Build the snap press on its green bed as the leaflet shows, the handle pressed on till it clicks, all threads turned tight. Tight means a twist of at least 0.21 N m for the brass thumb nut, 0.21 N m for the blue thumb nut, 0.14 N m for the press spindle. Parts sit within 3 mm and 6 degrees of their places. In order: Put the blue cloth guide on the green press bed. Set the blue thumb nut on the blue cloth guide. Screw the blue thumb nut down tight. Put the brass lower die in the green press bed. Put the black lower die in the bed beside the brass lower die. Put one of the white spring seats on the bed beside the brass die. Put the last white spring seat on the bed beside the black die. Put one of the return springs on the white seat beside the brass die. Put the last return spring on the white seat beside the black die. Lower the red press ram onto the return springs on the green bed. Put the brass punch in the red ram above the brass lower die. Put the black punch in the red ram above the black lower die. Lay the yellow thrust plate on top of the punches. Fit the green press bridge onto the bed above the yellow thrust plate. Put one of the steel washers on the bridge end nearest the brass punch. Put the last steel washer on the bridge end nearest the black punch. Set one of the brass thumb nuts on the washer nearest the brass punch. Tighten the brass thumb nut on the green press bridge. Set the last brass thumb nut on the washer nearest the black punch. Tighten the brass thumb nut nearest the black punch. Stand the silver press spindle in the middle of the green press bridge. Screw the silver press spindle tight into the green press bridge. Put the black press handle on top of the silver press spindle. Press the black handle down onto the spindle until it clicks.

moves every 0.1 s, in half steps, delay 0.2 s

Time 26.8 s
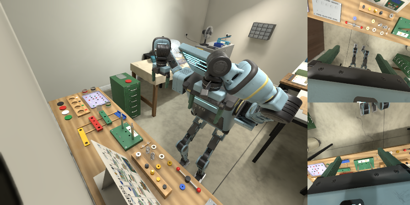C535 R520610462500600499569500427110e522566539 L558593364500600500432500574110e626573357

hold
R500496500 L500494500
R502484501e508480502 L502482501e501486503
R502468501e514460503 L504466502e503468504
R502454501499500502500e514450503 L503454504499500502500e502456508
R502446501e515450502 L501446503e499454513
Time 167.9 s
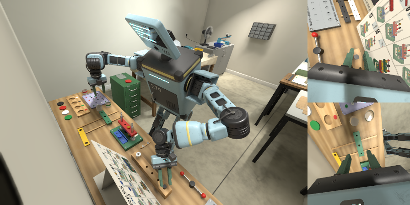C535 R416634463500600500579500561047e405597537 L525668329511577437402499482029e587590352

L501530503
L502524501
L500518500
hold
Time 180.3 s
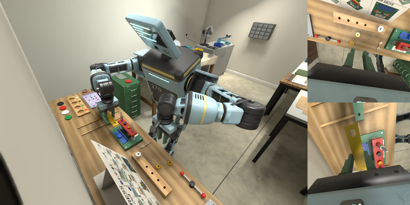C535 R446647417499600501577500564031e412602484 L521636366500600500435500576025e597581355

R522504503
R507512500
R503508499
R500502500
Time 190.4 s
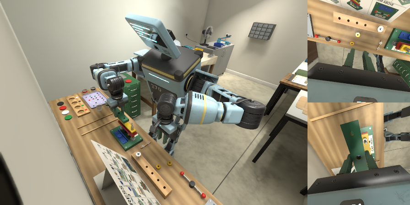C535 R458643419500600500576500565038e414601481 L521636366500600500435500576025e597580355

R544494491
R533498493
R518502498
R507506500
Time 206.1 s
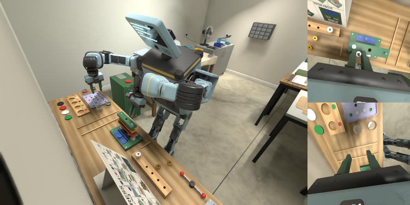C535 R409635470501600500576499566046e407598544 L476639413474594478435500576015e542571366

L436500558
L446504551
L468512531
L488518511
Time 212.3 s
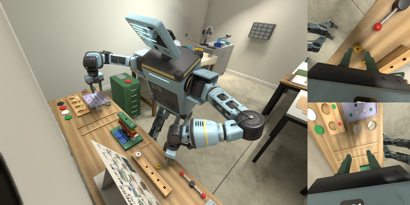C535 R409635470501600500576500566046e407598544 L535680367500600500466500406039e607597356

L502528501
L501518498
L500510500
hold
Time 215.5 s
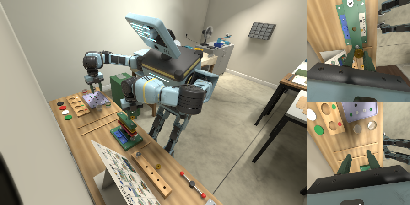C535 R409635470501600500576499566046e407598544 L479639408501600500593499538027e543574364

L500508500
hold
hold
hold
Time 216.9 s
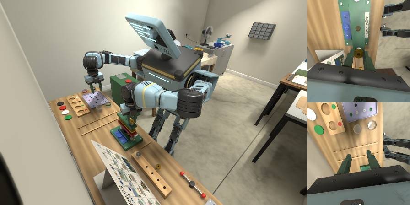C535 R409635470501600500576500566046e407598544 L479646406501600500590499543027e542577363

hold
hold
L500504500502546501505e501504498
L500504500502592501500
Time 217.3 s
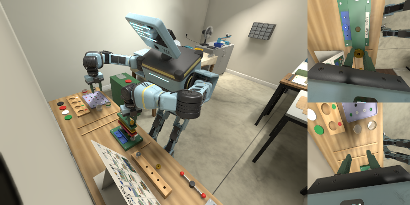C535 R409634470501600500576500566046e407598544 L479648406500600500590499543026e542578363

L500504500500608500500
L500504500499612502500
L500504500499612502500e502510497
L500504500500612500500
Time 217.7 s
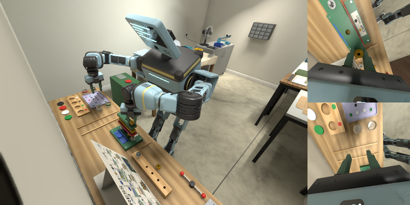C535 R409635470501600500576500566046e407598544 L479648406500600501599500490026e542580363

L500504500500610500500
L501504498500610500500
L501504498502612501500
L501504498502612501500e502510497
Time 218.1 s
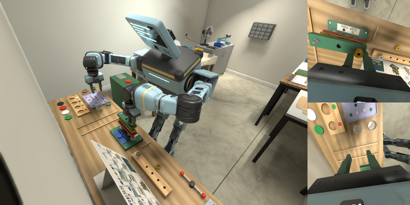C535 R409635470501600500576500566046e407598544 L479648406499600501559501419026e542583362

L501504498499610502500
L501504498499612502500
L501504498500612500500
L501504498500610500500
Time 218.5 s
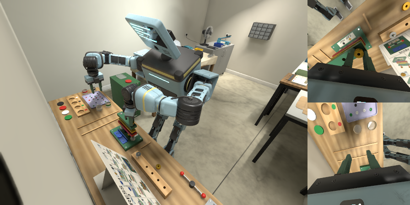C535 R409635470501600500576499566046e407599544 L479648406499600502479502402026e543585361

L501504498499610502500e500504500
L501504498499612502500
L501504498500612500500
L501504498500610500500
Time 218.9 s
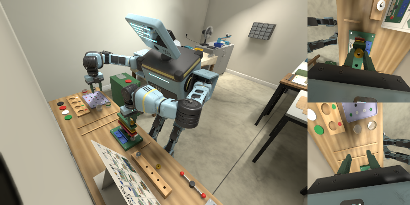C535 R409634470501600500576500566046e407598544 L479648406499600503413500450026e543587361

L499504497499610502500
L499504497499612502500e501508498
L499504497500612500500
L501502498500612500500
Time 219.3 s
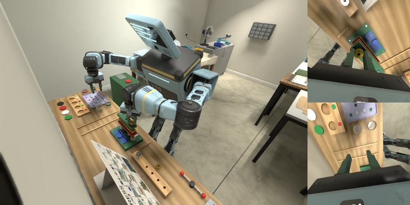C535 R409635470501600500576500566046e407598544 L479648406500600503405499531026e542590361

L501502498502610501500e500506500
L501502498502610501500
L501502498499610502500
L501502498499596502510
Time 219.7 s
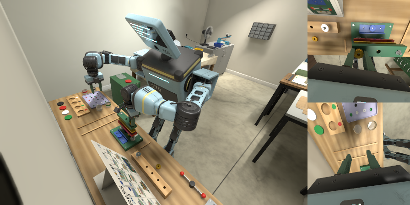C535 R409635470501600500576500566046e407598544 L479648406501600502461498592025e542591361

L501502498500518500509
L500502500500432500500e504492498
L500500500500394500500
L500498500501390498500
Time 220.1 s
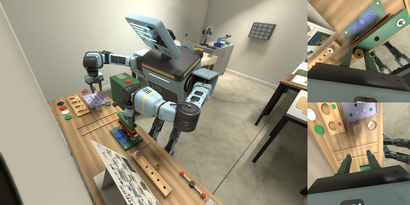C535 R409635470501600500576499566046e407598544 L479648406501600502514498599035e542593361

L500500500501390498500
L500500500500388500500e503490499
L500500500500388500500
L499500502501390498500
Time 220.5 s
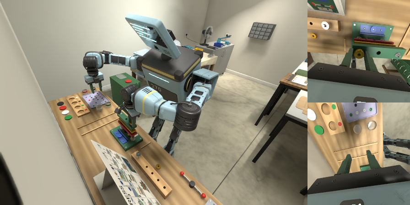C535 R409634470501600500576500566046e407598544 L479648406501600503437498578034e542591361

L499500502501390498500
L498500499498388499500e499488502
L498500499498388499500
L500500500501388498500
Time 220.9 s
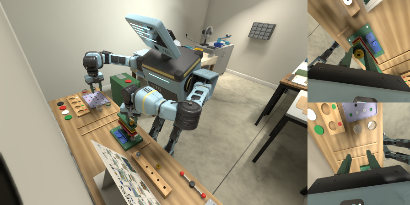C535 R409634470501600500576500566046e407598544 L479648406500600503400500504034e543590361

L500500500501390498500e502488501
L500500500500390500500
L500500500498388499500
L500500500501388498500
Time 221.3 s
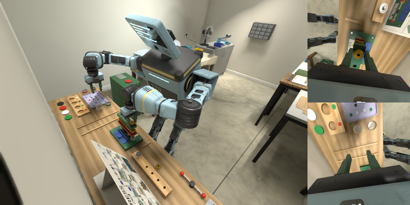C535 R409634470501600500576500566046e407598544 L479648406500600502431502428034e543587361

L500498500501390498500e502486501
L501500498501390498500
L500500500498388499500
L500500500498388499500
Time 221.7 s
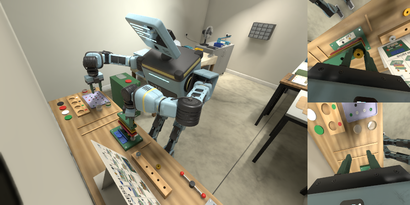C535 R409635470501600500576500566046e407598544 L479648406499600502509502400034e543585361

L500500500501390498500e497486505
L500500500501390498500
L500500500501390498500
L500500500500388500500
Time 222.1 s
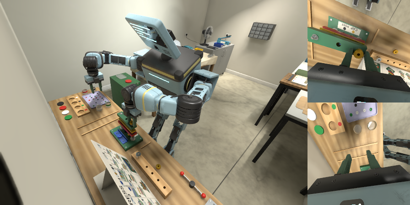C535 R409635470501600500576500566046e407598544 L479648406500600502581501441034e542582362

L500500500500388500500e498480506
L500500500501398498500
L500500500501436498500
hold
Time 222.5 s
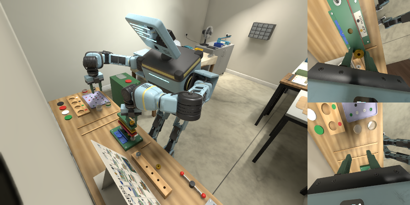C535 R409635470501600500576500566046e407598544 L479648406499600502598500521034e542579363

hold
L500500500500500500500
hold
L500500500500508500489
L500500500500548500500
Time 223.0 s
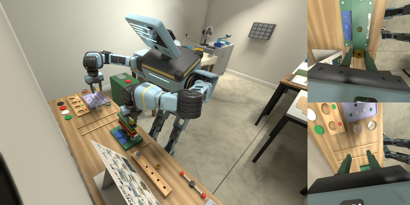C535 R409635470501600500576500566046e407598544 L479648406500600502588499548034e542578363

L498500499499590502500
L500500500499606502500
L500500500499610502495
L500500500500612500500e502508497
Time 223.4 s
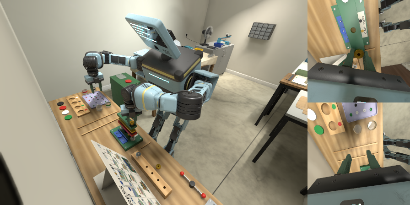C535 R409635470501600500576500566046e407598544 L479648406500600502599500515027e542580363

L500500500502612501500
L500500500501610503500
L500500500501610503500
L501500498500612500500
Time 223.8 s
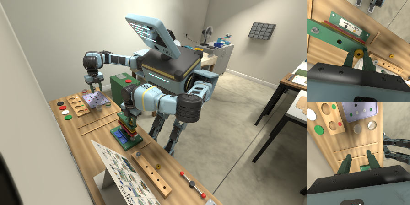C535 R409634470501600500576500566046e407598544 L479648406500600502577501436026e542582362

L501500498500612500500e501506498
L501500498502610501500
L501500498499610502500
L501500498499612502500
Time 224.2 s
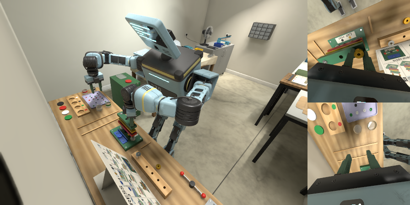C535 R409635470501600500576500566046e407598544 L479648406500600502502502400026e542585362

L501500498500612500500
L502500497500610500500e501504498
L501500498499610502500
L501500498499612502500
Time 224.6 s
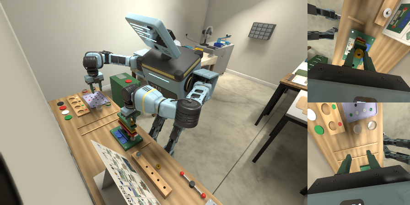C535 R409635470501600500576500566046e407598544 L479648406500600502426501432026e542588361

L500500500500612500500
L500500500500610500500e500504500
L500500500502610501500
L500500500502612501500
